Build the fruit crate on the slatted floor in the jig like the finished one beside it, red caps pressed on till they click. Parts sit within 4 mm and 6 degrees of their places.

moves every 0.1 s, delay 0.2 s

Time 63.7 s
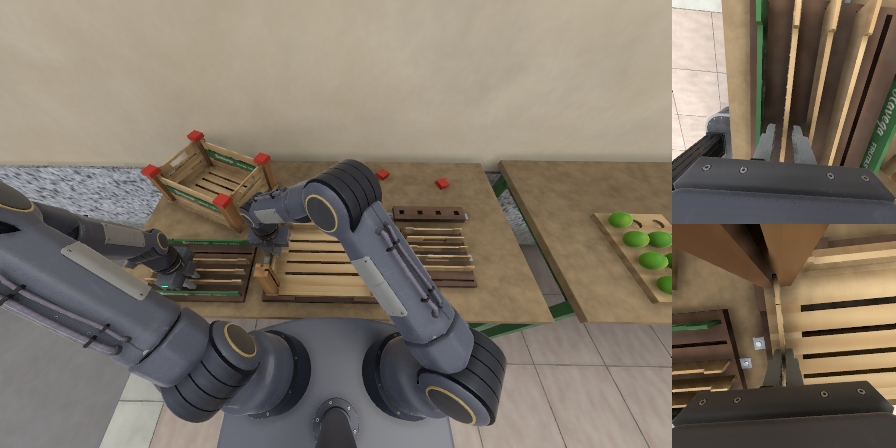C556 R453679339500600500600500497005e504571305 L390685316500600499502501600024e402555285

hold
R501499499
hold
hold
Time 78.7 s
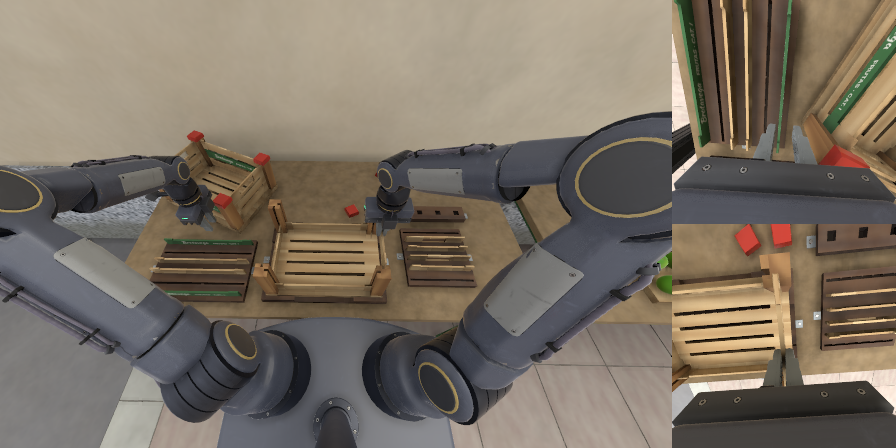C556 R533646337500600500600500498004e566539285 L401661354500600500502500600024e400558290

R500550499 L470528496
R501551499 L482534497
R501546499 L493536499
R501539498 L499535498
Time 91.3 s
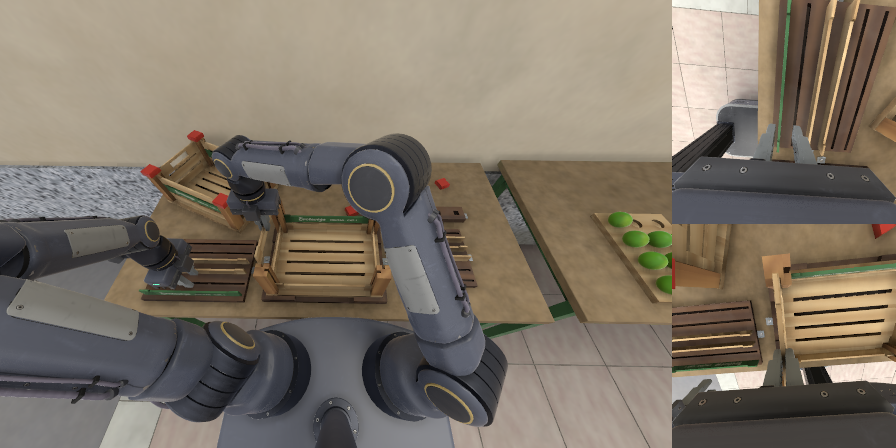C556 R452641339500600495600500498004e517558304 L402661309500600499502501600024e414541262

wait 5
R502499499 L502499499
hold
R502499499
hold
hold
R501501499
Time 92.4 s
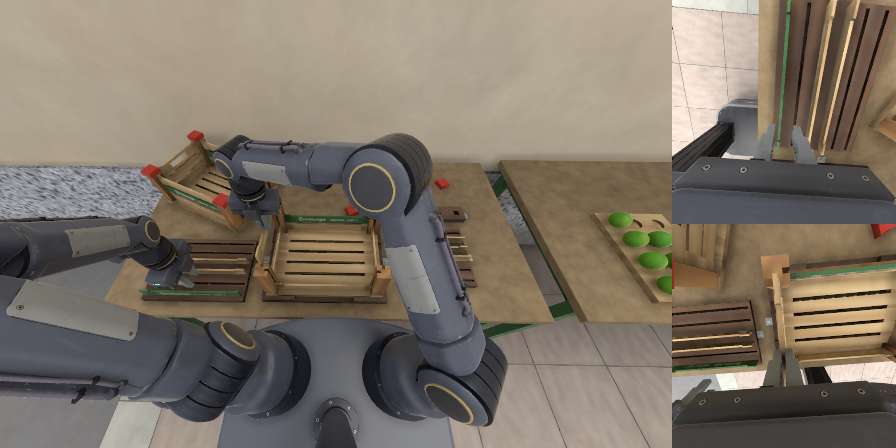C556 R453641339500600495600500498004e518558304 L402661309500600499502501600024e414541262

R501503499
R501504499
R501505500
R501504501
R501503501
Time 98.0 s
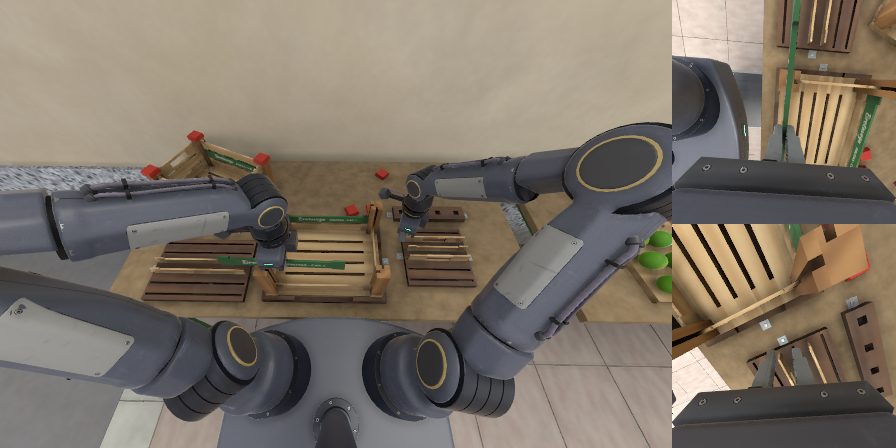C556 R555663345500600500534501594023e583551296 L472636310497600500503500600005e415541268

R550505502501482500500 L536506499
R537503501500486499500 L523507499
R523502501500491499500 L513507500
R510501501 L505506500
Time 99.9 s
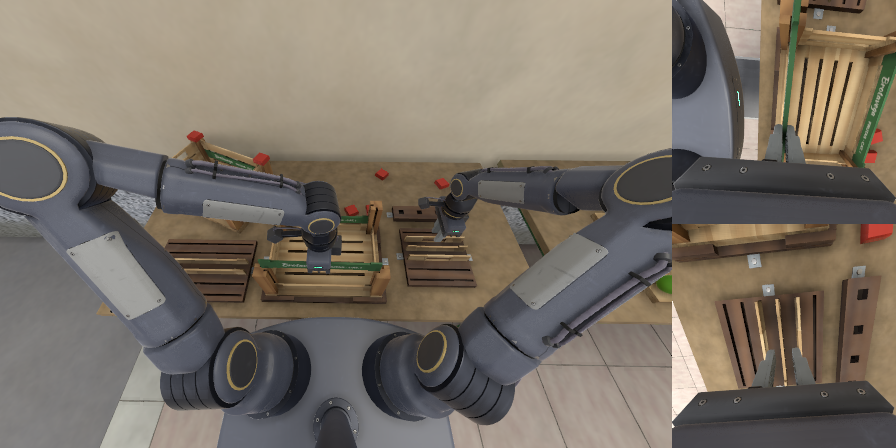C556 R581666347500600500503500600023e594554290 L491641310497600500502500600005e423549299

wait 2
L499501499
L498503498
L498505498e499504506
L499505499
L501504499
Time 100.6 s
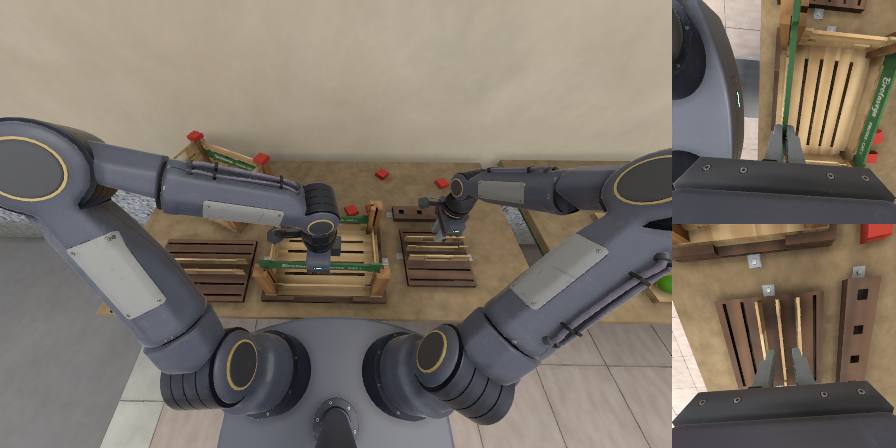C556 R581666347500600500503500600023e594555290 L491642310497600500502500600005e423549299

L502503499
L502502499500500499500
L500502499500500498500
L498503499500500497500
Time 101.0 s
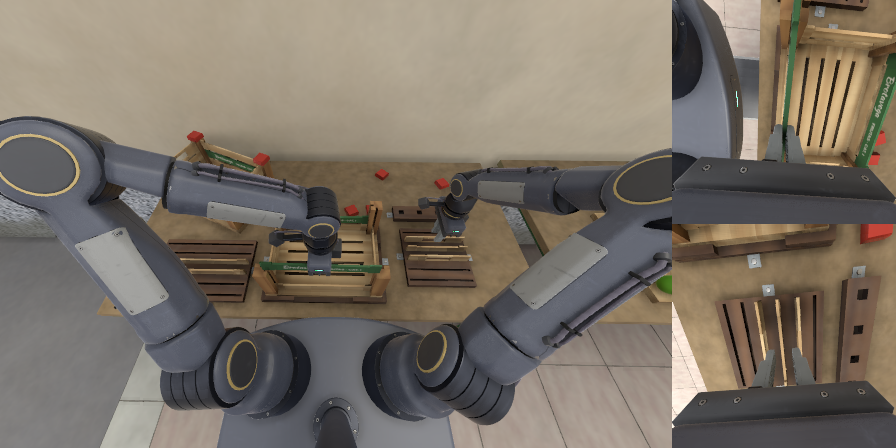C556 R581666347500600500503500600023e594555291 L492644310497600500502500600005e424551301

L498503499
L499502499500500499500
hold
hold
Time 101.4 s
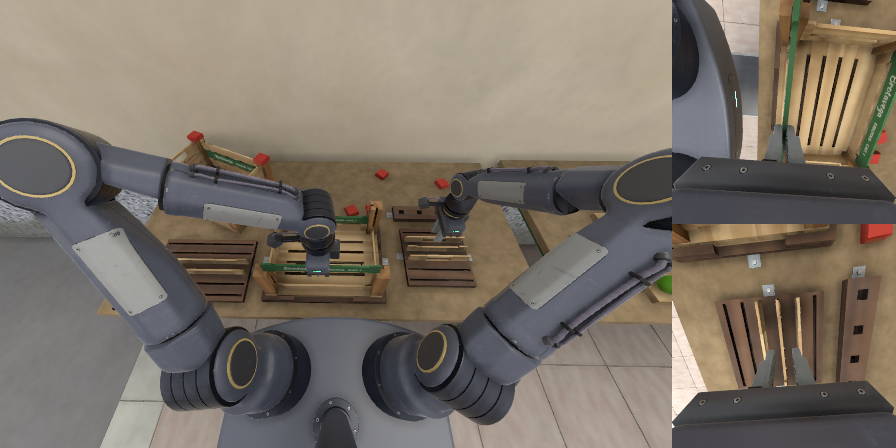C556 R581666347500600500503500600023e594555291 L491645310500600499502501600005e422551301

hold
R504504498 L499507499
R508511497 L499516499
R512522496 L500530499
R514530496 L500542499
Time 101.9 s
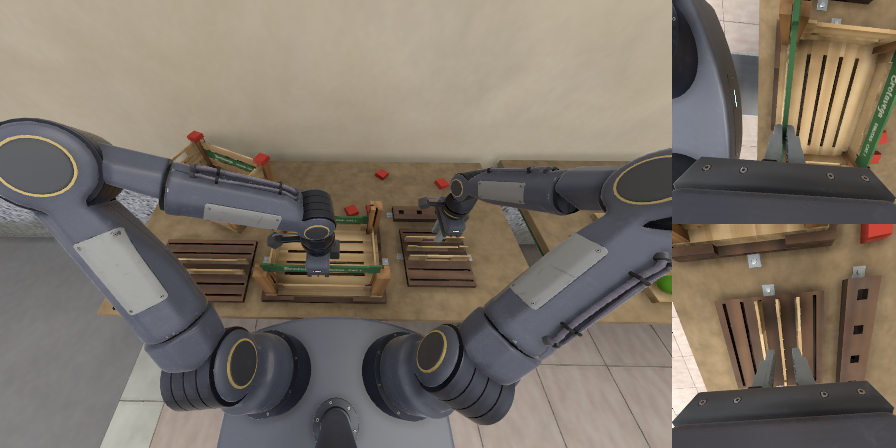C556 R582667347500600500503500600023e595555291 L491646310500600499502501600005e423551302

R511533496e512520514 L500544499
R505531497 L499538499
R501522498 L499524498
R500512499500500500476 L499512498500500499519
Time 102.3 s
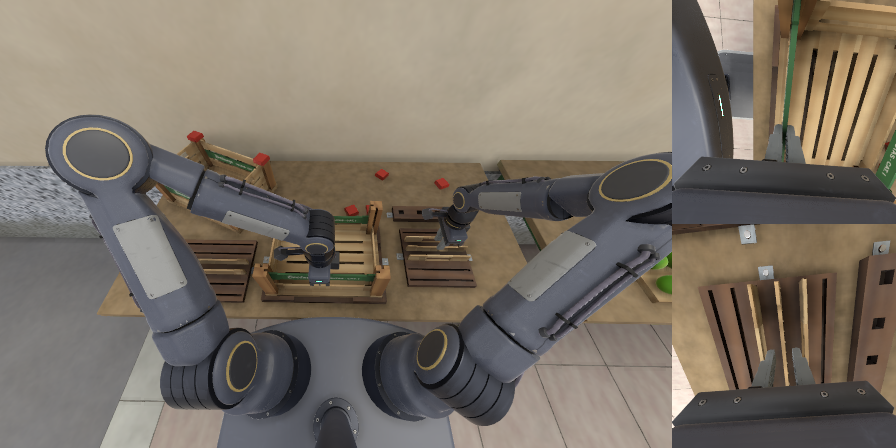C556 R587679345500600500503500600023e598561295 L491662310500600499502501600005e428557311

R499505499
R499502499
hold
hold
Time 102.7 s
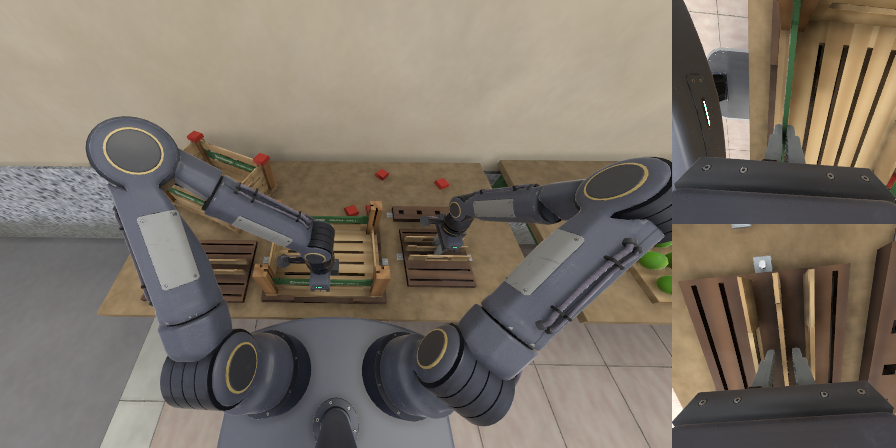C556 R587686345500600500503500600023e600565299 L491669310500600499502501600005e431561316

hold
hold
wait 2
R500492499 L500492500
R499482499 L498483500e491494490
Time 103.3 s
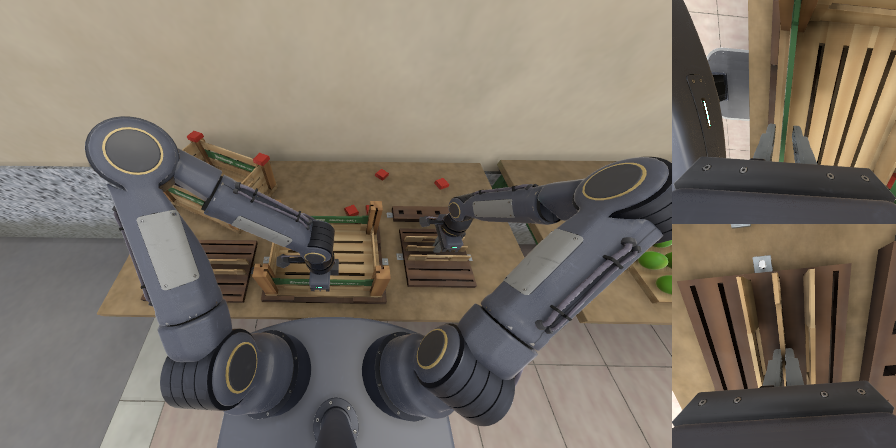C556 R587686345500600500502500600004e600565299 L491669310500600499502501600024e431561316

R498468499501502500500 L492470501e481487479
R495460499500504500500 L484461503e472482467
R490460498500509499500 L473459506e466480456
R485466498500514499500 L464464509e465482450
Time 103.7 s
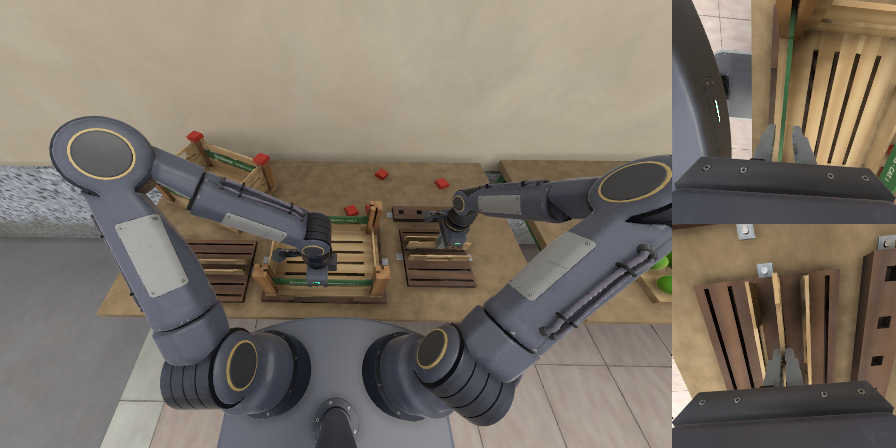C556 R587677345500600500504500600004e599561295 L489660311500600499502501600024e427558311

R483471497500518499500 L457471512e470484448
R482472497500520500500 L452477513e477486446
R481474496500519500500 L450486513500500501500e486488452
R481474496499519500500 L448492514e493490458
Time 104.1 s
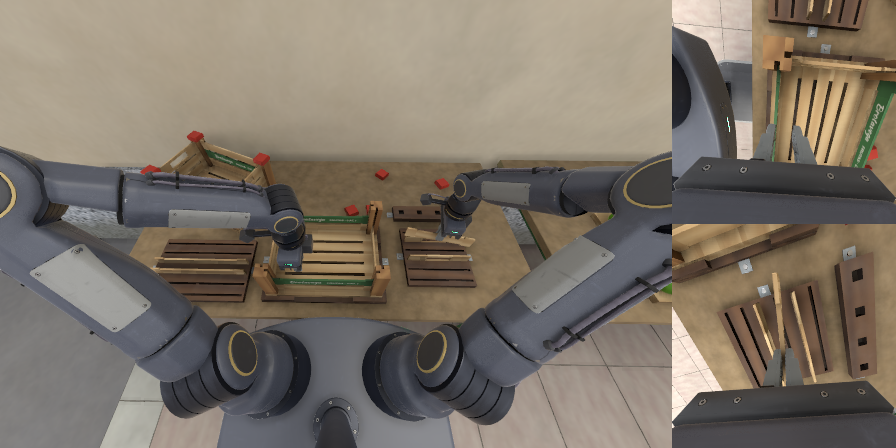C556 R581663344501600500526500597004e594553288 L474646315501600499502501600024e413549290

R481475497499519499500 L447497514e497492466
R482474497500520499500 L446500514e498495473
R481474496500520500500 L445504514
R481475496499519500500 L447507514
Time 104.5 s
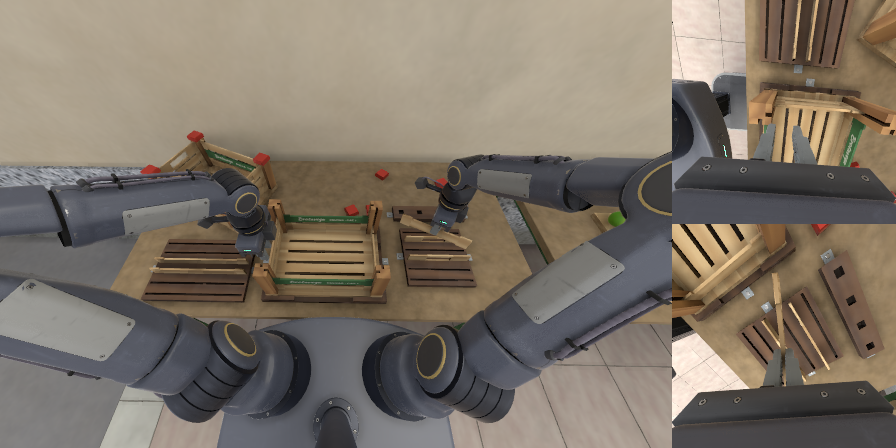C556 R573652343502600499552500585004e588547283 L452643322501600499502501600024e409545272

R480476496499519500500 L448513514
R479478496500520499500 L450517514
R477483496500520499500 L450521513
R475489495499519500500 L452523513
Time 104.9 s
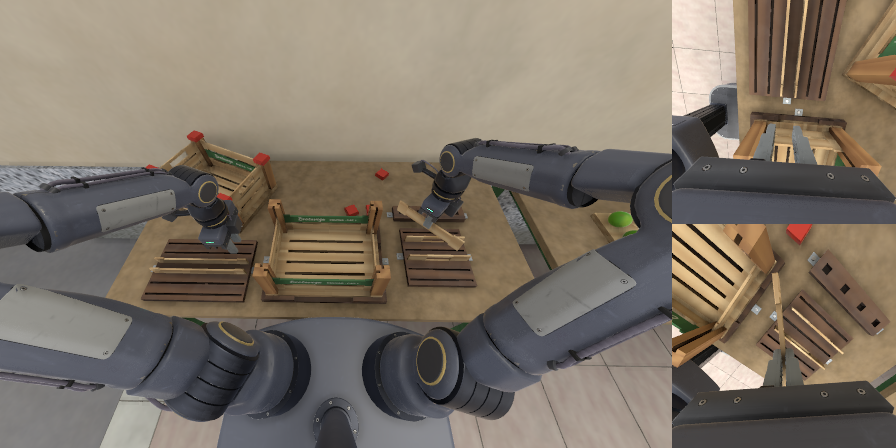C556 R565642342502600498574500567004e584543279 L430647328501600499502501600024e406545267

R472494495499519500500 L453523513e475522509
R470497494499520500500 L457521512e476522507
R469499494500520500500 L467516508
R469500494500520500500 L479510505
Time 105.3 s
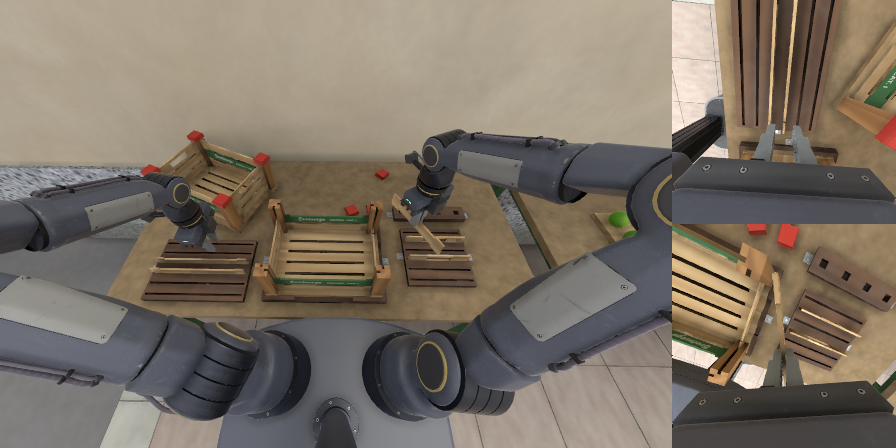C556 R554637340502600497590500543004e581542279 L410657334501600499502501600024e397553271

R469500494499520500500 L490504502
R471500495499519500500
R475501495500516501500
R480503496500513501500
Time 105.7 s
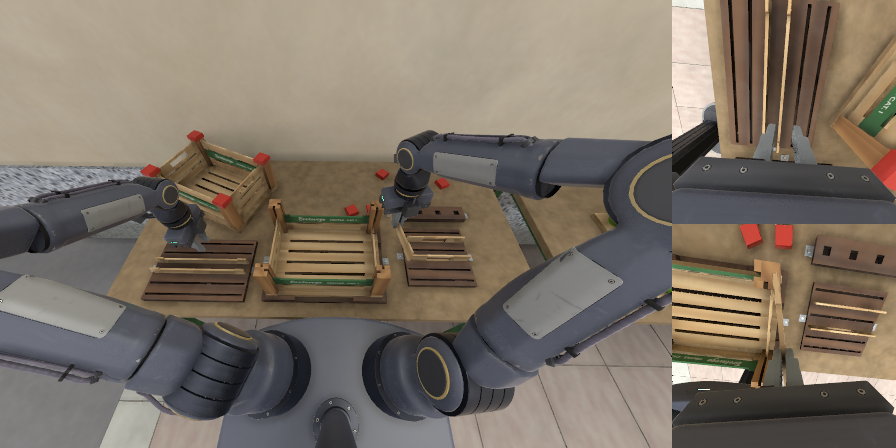C556 R540637338501600495599499515004e577541282 L402661336500600499502501600024e392558272

R487505497500509500500
R492506498500505500500
R497505498
R500504498
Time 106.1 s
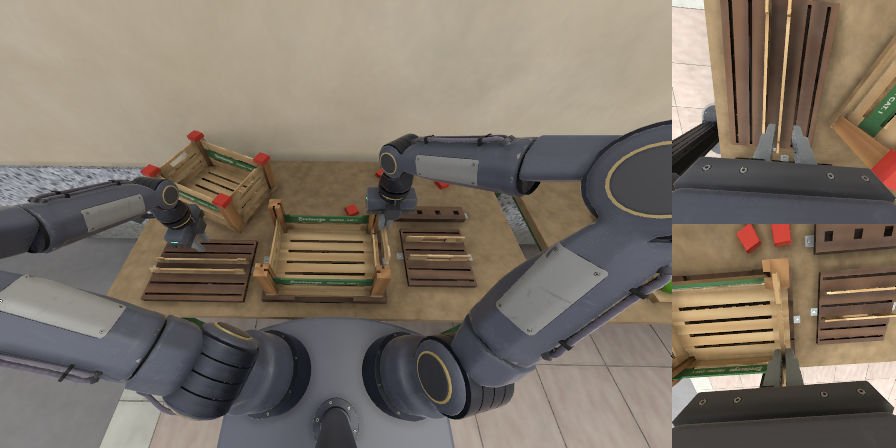C556 R533639337500600495600500499004e574542285 L402661336500600499502501600024e392558272

hold
hold
hold
hold
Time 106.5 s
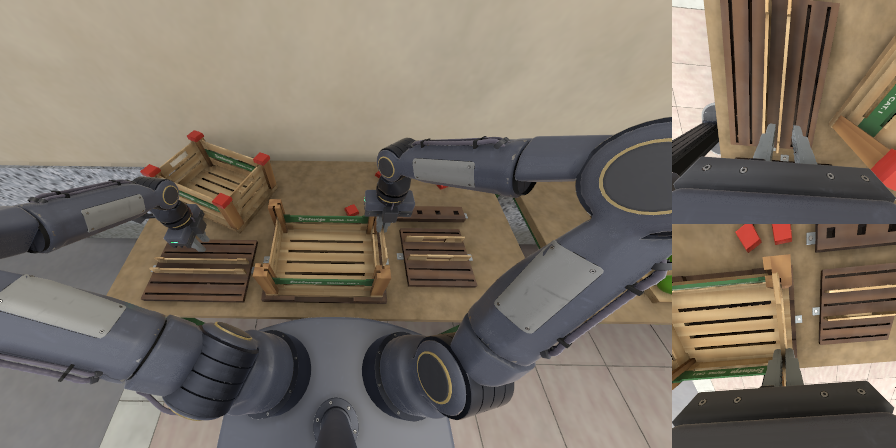C556 R532641337500600495600500498004e573542286 L402661336500600499502501600024e392558272

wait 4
L501499500
R502500499 L502499500
hold
hold
R501499499
hold
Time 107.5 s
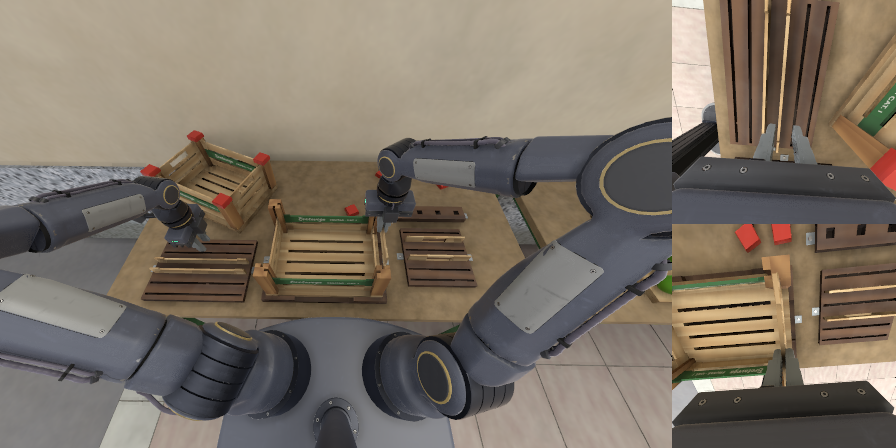C556 R532641337500600495600500498004e573542286 L402661336500600499502501600024e392558273

hold
R501501499
R501503499
R501505499
R501505499
R501504500
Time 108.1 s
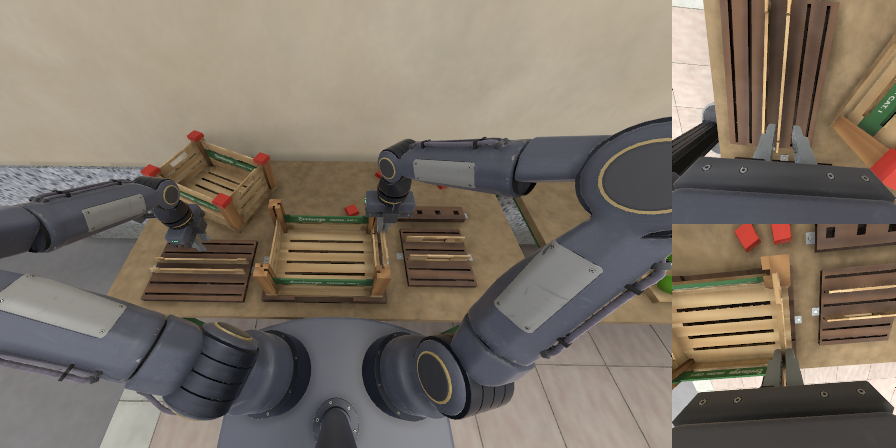C556 R533642337500600495600500498004e573542286 L402661336500600499502501600024e392558273

R500503501
R500502501502500500500
R500503500503500500500
R501503498504500500500
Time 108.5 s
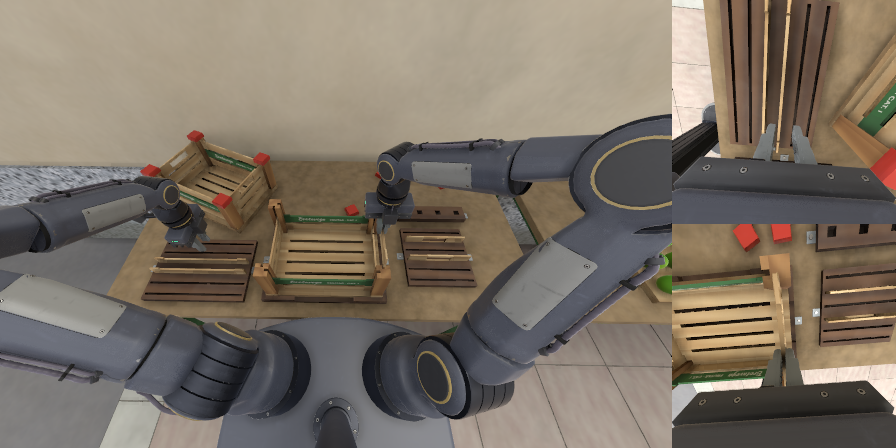C556 R533644337500600495600500498004e573542288 L402661336500600499502501600024e392558273

R501503497504500500500
hold
hold
L501499499
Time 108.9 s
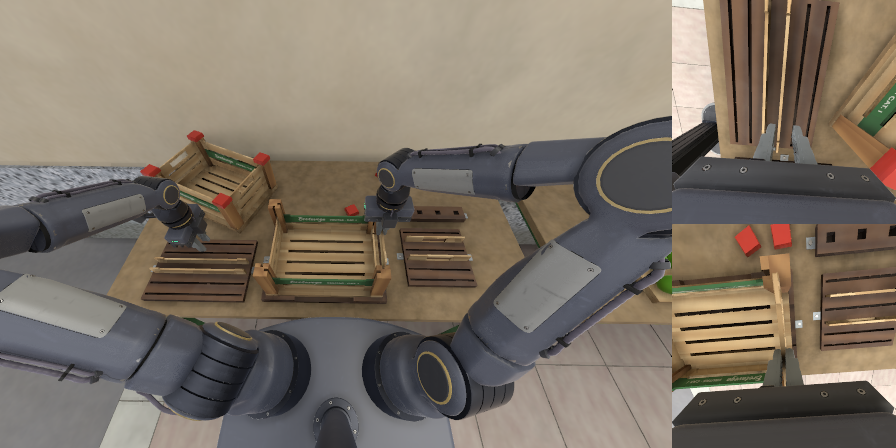C556 R533645337500600501600500498004e573542286 L402661336500600499502501600024e392558273

hold
R501501499 L500499499
R501507499 L497503498
R501516499 L492509497
R500530499 L483519497
R501542499 L477527496
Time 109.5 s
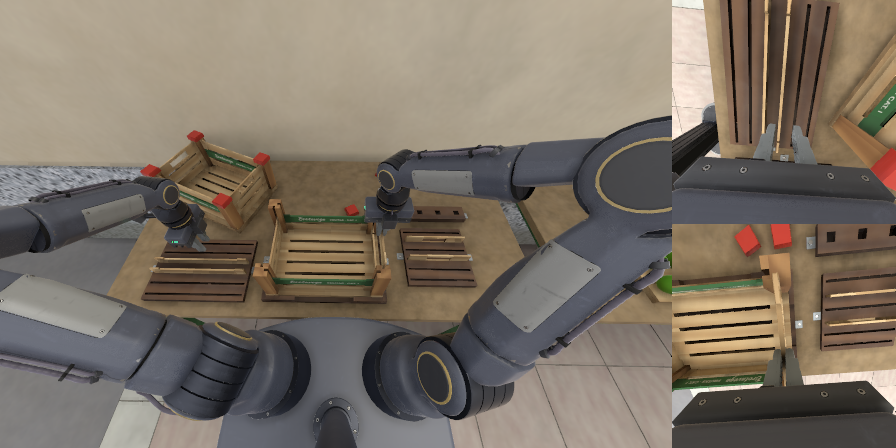C556 R533646337500600501600500498004e573542287 L401661336500600500502500600024e392558273

R501545499 L477533496
R501538499 L482533496
R501525498 L488532497
R501512499 L495529498
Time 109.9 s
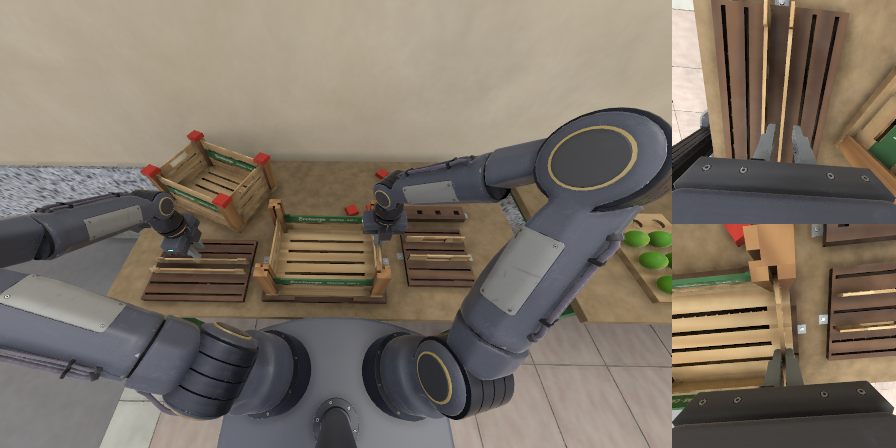C556 R533662337500600500600500498004e570547297 L393672335500600499502501600024e387565274

L499521499e491515506
R501500499500500500519 L501512499501500500476
L501505500
hold
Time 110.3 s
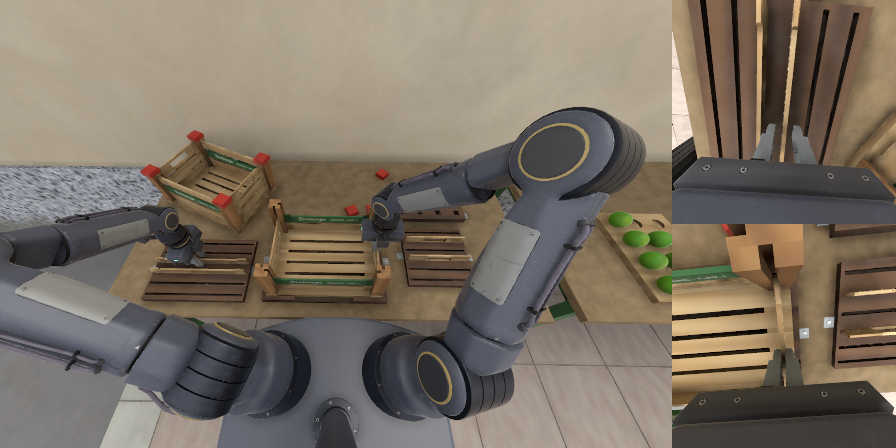C556 R533669337500600500600500498004e568549302 L390684334500600499502501600024e382573278

hold
hold
hold
hold
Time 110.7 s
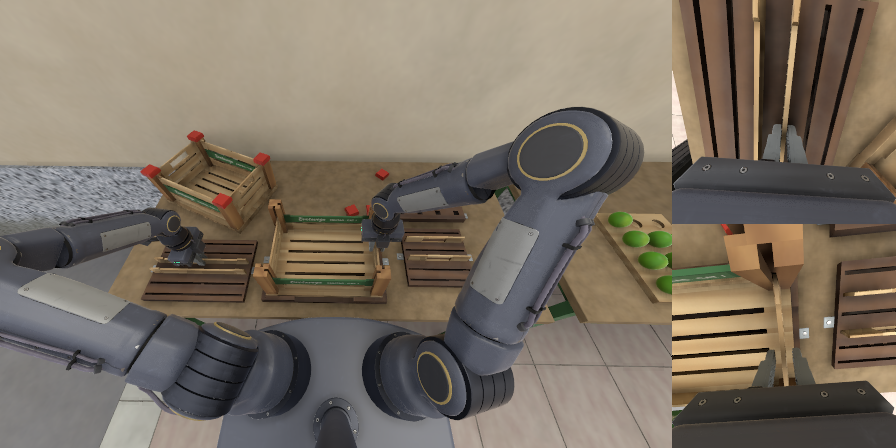C556 R533669337500600500600500498023e567549302 L390686335500600500502500600005e381574278

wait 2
R501492499 L501491499
R501483499 L501482499
R501469499 L505469500
R502460499500498500500 L511459502
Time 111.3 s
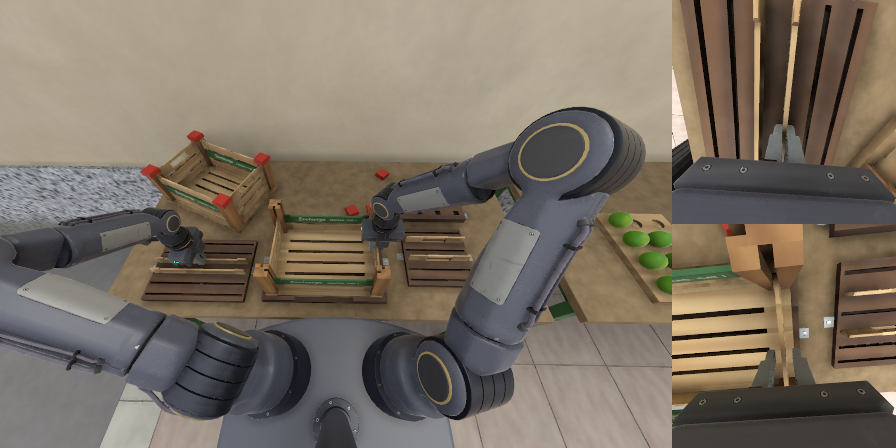C556 R533668337500600500600500498023e568549301 L390685335501600500502500600005e382573277

R507466499500494500500 L522457505500500501500
R513478499500490500500 L534460509
R518493500500485500500 L541464512
R520501500500482500500 L544465513e515487506
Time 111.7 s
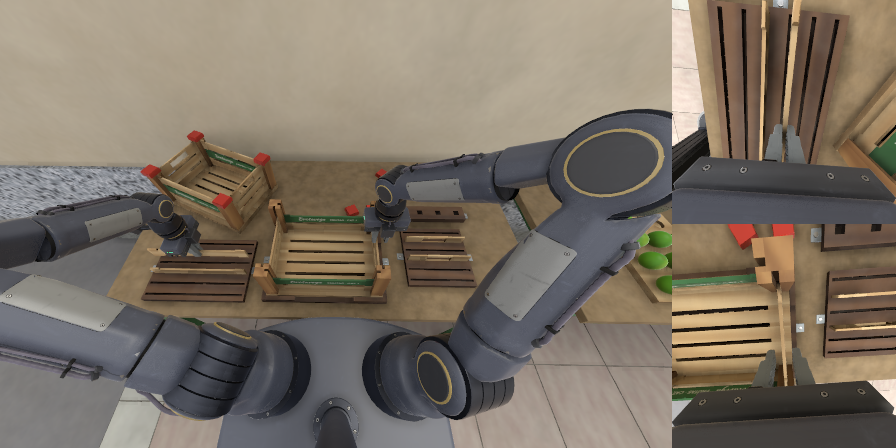C556 R534654337500600501600500502023e572544292 L395670336500600500502500600005e388563274

R522506499500480500500 L545466513500500500500e513490508
R522507500500480500500 L545466513
R521507500500480500500 L545466512500500501500
R521507500500481500500 L546468513
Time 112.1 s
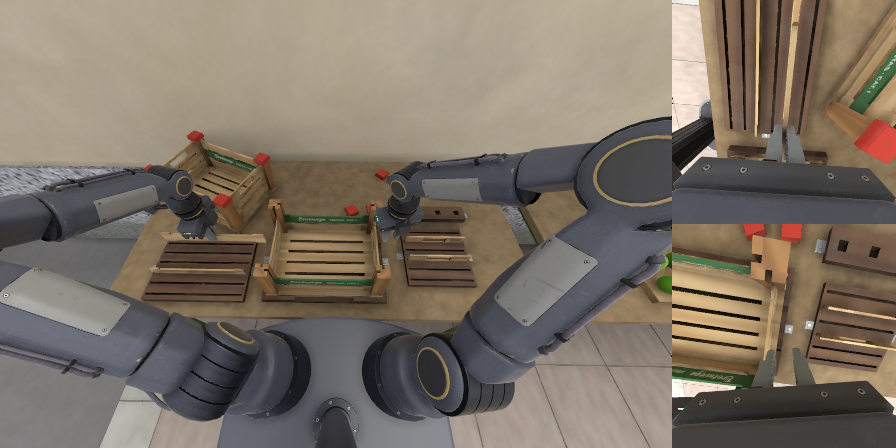C556 R541653337500600501597500526023e576544288 L412655341499600500502500600005e395557276

R522506499500481500500 L547471513
R522506499500481500500 L547477513
R521506500500480500500e514506498 L549484514500500500500
R521506500500480500500 L552490515
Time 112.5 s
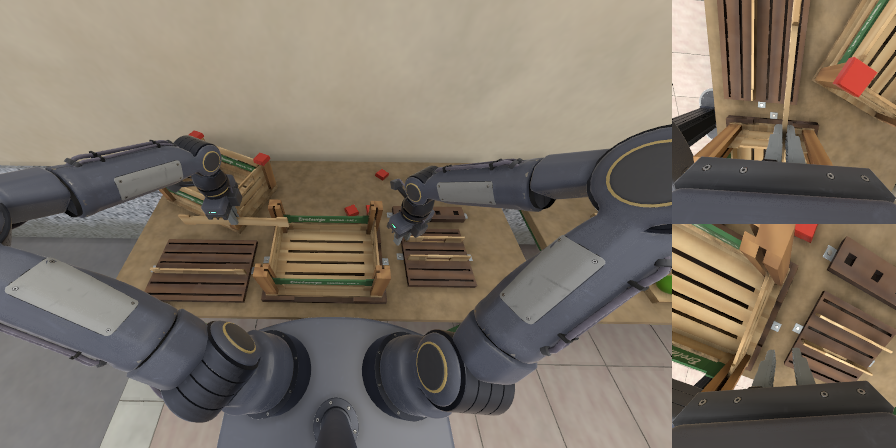C556 R550656337500600500585500552023e581545287 L431642347498600500502500600005e401554282

R521506500500480500500 L554495516e515513540
R521506500500481500500 L554498516e519514542
R521507499500481500500 L555500516e525514542
R521507499500480500500 L555500516501500501500e530514539
